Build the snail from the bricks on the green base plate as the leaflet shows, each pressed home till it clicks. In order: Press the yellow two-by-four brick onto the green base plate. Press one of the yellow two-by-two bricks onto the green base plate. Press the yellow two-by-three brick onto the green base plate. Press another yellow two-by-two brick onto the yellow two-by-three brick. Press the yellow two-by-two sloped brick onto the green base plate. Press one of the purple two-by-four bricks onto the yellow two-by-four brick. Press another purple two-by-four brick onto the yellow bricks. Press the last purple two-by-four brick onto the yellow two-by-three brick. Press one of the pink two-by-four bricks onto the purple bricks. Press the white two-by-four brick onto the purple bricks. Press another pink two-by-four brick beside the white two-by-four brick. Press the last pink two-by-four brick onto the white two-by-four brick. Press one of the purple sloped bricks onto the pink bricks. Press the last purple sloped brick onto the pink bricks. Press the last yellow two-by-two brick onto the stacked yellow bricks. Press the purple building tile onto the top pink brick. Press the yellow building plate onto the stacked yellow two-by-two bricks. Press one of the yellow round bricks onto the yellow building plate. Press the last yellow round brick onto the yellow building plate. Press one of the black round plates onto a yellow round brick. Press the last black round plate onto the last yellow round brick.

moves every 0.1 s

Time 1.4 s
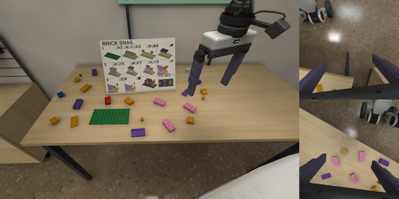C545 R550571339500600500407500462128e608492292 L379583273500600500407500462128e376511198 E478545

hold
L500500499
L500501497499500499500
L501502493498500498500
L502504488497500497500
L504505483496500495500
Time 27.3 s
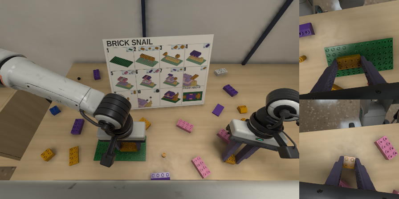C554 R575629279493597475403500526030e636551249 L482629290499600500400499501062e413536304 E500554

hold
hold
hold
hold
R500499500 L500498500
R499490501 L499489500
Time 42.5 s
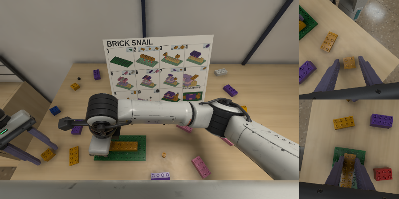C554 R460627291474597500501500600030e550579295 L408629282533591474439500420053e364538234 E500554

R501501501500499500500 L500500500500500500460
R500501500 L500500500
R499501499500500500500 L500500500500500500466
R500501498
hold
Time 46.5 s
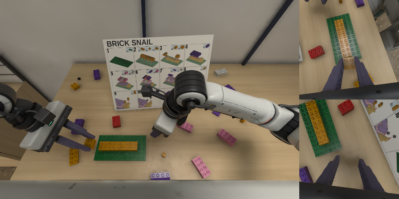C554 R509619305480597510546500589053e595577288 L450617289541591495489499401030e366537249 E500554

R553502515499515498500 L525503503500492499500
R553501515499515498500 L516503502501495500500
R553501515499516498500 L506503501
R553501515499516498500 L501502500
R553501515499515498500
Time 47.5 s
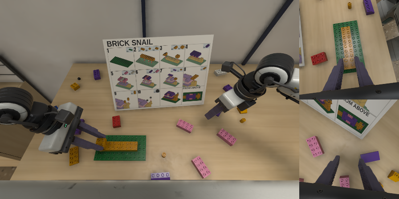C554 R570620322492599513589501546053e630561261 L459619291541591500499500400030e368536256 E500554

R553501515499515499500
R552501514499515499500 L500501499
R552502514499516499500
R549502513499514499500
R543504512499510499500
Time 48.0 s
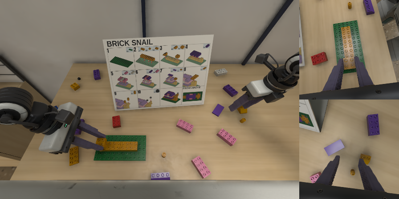C554 R599620330497599512598501519053e634554254 L459619291541591500500500400030e368535257 E500554

R532506509500507499500
R521506506
R511505504
R504503502
hold
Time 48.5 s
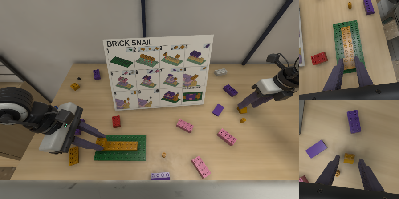C554 R609623333498599512599500513053e635554253 L459619291541591500500500400030e368535257 E500554

hold
hold
hold
R500507498499501500500 L500504499
R500514496499502500500 L500507498
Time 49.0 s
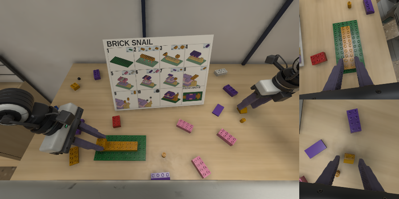C554 R609625332499599512599500512053e635554253 L459620290541591500500500400030e368535257 E500554

R500515498 L501507499
R500512500 L501505500
R500509500
R500506500500500500460 L500500499
R500502500500500500460 L500500500
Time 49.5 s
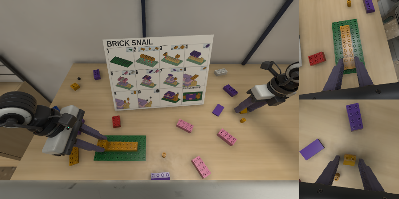C554 R609630332499599512599500511053e634556253 L459622290541591500500500400030e368536257 E500554

R500500500500500500460 L501500501
L500500502
R501500500500500500460 L498500501
R500500500500500500490 L498500499
R500500500500500500490 L500501498
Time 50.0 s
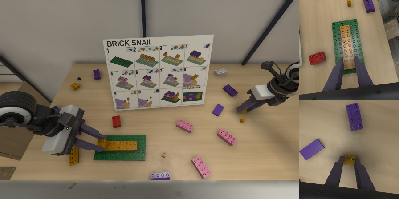C554 R609630332499599512599500511030e634556253 L459622290541591500500500400030e368536257 E500554

R500500500500500500490 L501503499
L501506500
L501508500
L501509500
L501508500499500500500
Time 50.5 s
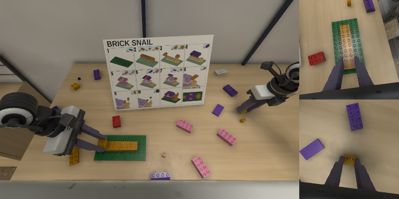C554 R609630332499599512599500511030e634556254 L459623291542591500499500400030e369536258 E500554

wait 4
R500500502
hold
hold
hold
L500504500
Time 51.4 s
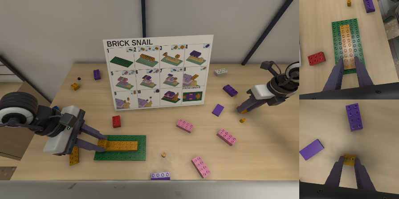C554 R609630333499599512599500511030e634556254 L459623291542591500499500400030e369536258 E500554

L500502500500500500510
L500501500500500500509
hold
hold
R499499500 L500498501
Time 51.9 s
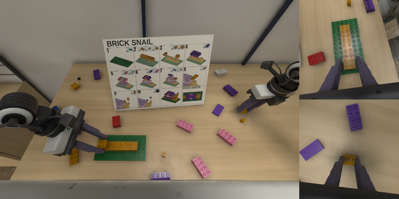C554 R609630332499599512599500511030e634556254 L459623290542591499499500400040e369536257 E500554

R496491498 L499488501
R491482496500498500500 L498479504500499500500
R478481491500493500500 L493481516500493501500
R464486486500488500500 L487487528500487501514
R457490484500484500500 L485493533499484501500
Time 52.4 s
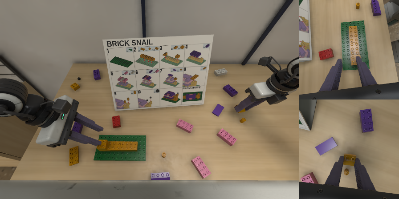C554 R600623329498599512598500521030e635554253 L456615297541591504510500400039e368535255 E500554

R455493484499483500500 L485498533500482502500e502494503
R454495484499483500500 L486500533500482502500
R454496483499482501500 L485501533500482502500
R454496483499482501500 L484502532500481501500
R454497483499482501500 L485502531500481501500
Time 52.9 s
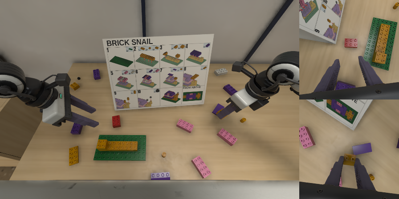C554 R575619319494599510585500552030e631559259 L448614315535592516543499410053e369532258 E500554

R454497484500482500500 L485502531499482502500
R455496484500483500500 L485502532499482502500
R454496483499483501500 L485502532500482501500
R454496483499483501500 L484503531500482501500
R454497484500482500500 L484502531499481502500
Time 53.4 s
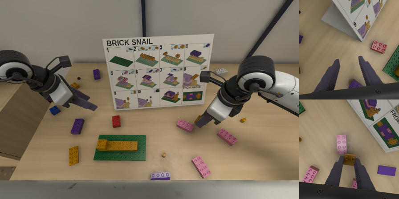C554 R550617310491599507564500577030e621568272 L440615332526593525571499430053e371532264 E500554

R455497484500482500500 L485502531499481502500e508495516
R455496483499483501500e472503528 L484502531499482501500e509495516
R454496483500483501500e471494531 L484502531499482501500
R454496483500482501500e468489532 L485502530499482501500
R454496483499482501500e463493530 L486502530499482501500
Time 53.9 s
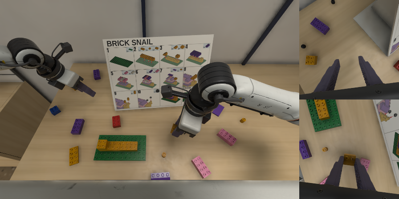C554 R524615301489599504534500594030e603569289 L431617349514595529591499459053e377531274 E500554

R455496483499483501500e461492527 L487502531499482501500
R456497483500483500500e460490525 L488502531499481501500
R459498485500484501500e461493519 L490502532499481501500
R463500487500487501500 L491502532499482501500
R472503490500492501500 L494502532499482501500
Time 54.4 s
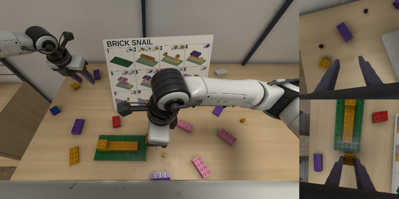C554 R501614292489599500505500600030e581565301 L425618366503596529600499493053e386531286 E500554

R480504493500496501500 L497502532499482500500
R488504496 L502502532499482500500
R495503498 L505502531499482501500
L506503530500484501500
L506505525500487500500
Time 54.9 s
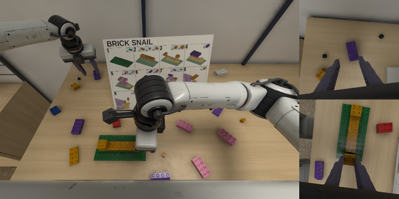C554 R495616290488599500501501600030e576567302 L425620382494597525597500524053e404535299 E500554

L504507519500492500500
L503508513
L501505506501499500500
L500501502
hold
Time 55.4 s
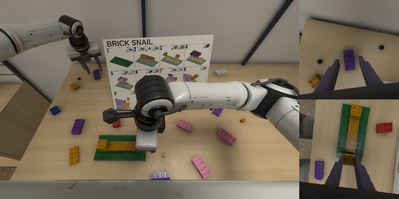C554 R495616290488599500501501600030e576567302 L427623389492597524594500534053e412538303 E500554

hold
R500507501 L499507501500501501500
R500514501500499499500 L499513502500502501500
R500517501 L499515502500502500500
R500516500500500500500 L499512502
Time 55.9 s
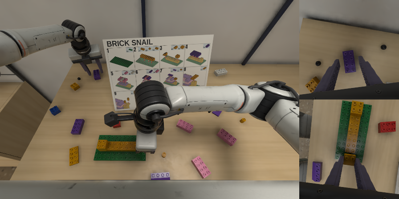C554 R495620291489599499500501600030e576568301 L427626390491597524595500532053e414541304 E500554

R500516500 L500509501
R500516500 L500505501500500500460
R499511500 L500502501500500500460
R499505500 L500500500500500500460
R499502499 L500500500500500500461
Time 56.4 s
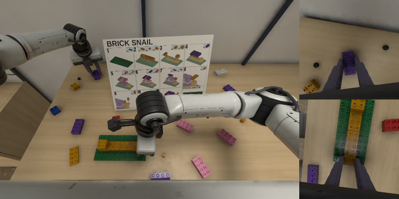C554 R495627291489599499500501600030e577571299 L427630390492597524595500532031e415543304 E500554

hold
R500500500
R501500501
R500500502
R499500501
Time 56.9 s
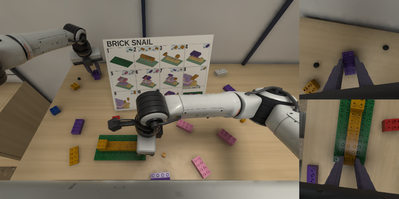C554 R495628291489599499500501600030e577571299 L427630390492597524595500532030e415543304 E500554

hold
R500501498
R500503499
R500506500
R501508500
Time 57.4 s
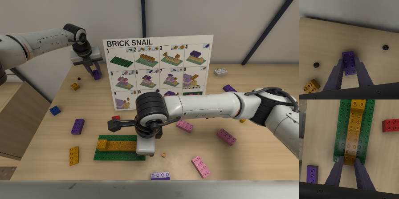C554 R495629291488599500500500600030e577572299 L427630391492597525595500532030e415543304 E500554

R501509500
R500508500
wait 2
R500504500
R500501501500500500510
R500501501500500500509
hold
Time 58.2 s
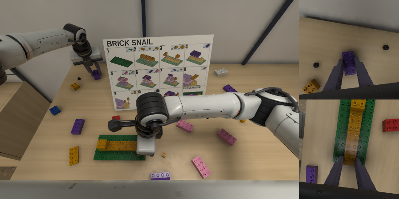C554 R495629291488599500501500600040e577572299 L427630390492597524595500532030e415543304 E500554

hold
R500497499 L500498499
R500489500 L500490496
R503480502 L498481489
R518479509500499499500 L492481473500502500500
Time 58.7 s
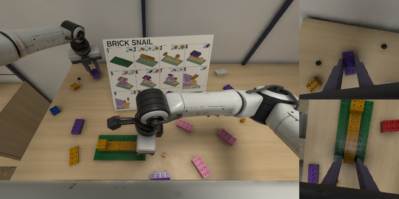C554 R495624291488599500500500600039e577570300 L426625388492596525595500532030e411539302 E500554

R533483516500497499540 L488486458500503500500
R543491520500495499540 L488491449499504500500e453480469
R546496522500495499540 L491495446498504500500e459483467
R546499522500495498540 L501497445498504499500
R546500522500494498521 L511496447499504499500
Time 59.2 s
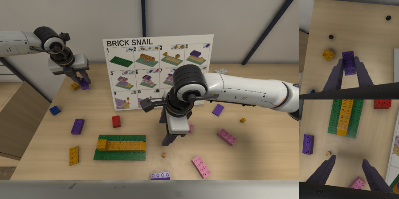C554 R517619302490599499492500600083e598562295 L422620362494596526597500525030e387529286 E500554

R547501523500494498500 L521496450499505500500
R547501523500494498500 L529496453499505500500
R546501523500495498500 L535496457499504500500
R546500522501495498500 L538497459499504500500e504494504
R546500522501494498500 L540497461499504500500e511493511
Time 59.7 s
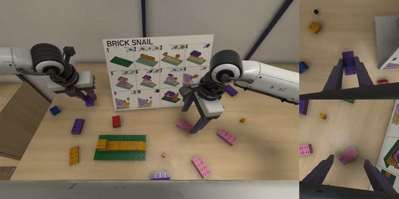C554 R543619314493600498482500598086e616556284 L438618337496596527599500516030e382527281 E500554

R546501522500494498500 L541496461499504500500
R547501523500495498500 L540496461499505500500
R547501523501495498500 L540496461499505500500
R546501523501494499500 L540496462499504500500
R545500524501494499500 L540496462499504500500e531496525
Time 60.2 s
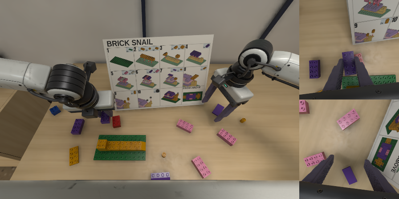C554 R569620327495600498471501596086e625552275 L461615316497596526600501508030e392526290 E500554

R545500526501494498500 L540497462499505499500e536496525
R544501528501494498500 L540497462499505499500
R541501531501495498500 L536498465499504500500
R538501534501495498500 L531500469500503500500
R534501538501494498500 L525503476
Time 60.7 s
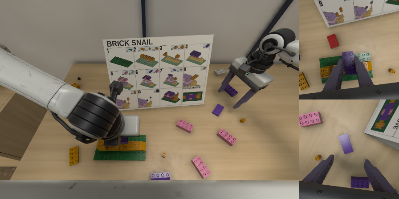C554 R592620343498600498461501592086e625550276 L481614296499596526600501501030e414526303 E500554

R530501540501494498500 L518505483499501499500
R525503537501495498500 L510504491
R519504532502497498500 L504503497
R512507522
R507508513501499499500
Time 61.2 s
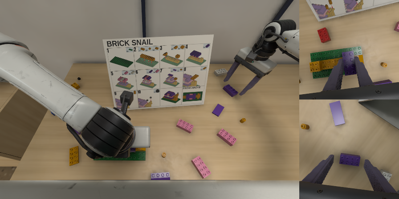C554 R605622360499600499454500589086e616550287 L486616292500597526600500500030e421528306 E500554

R503505506
hold
R500500501
hold
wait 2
L500500499
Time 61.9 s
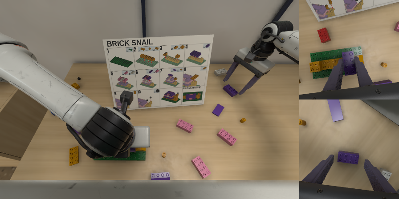C554 R605623362500600500454500589086e614551288 L486616292500597526600500500030e421528306 E500554

hold
hold
hold
R499507498 L500505500
R499513497 L500511499e505504501
